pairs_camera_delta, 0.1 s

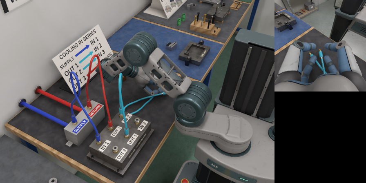R 116 -38 1369, 80 31 52, -26 95 -17, 44, tips 0 -32 157, 31 0 158, 0 32 157, -31 0 157. Base. Camera 1833, 0 -73 -69

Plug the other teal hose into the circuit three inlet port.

position x=+27 y=+3 z=+9 rotation rx=-0.5 ry=-2.8 rz=+0.8 index index_x=+0 index_y=+0 index_z=+0 middle middle_x=+0 middle_y=+0 middle_z=+0 ring ring_x=+0 ring_y=+0 ring_z=+0 | base forward=+0 left=+0 turn_left=+0.0
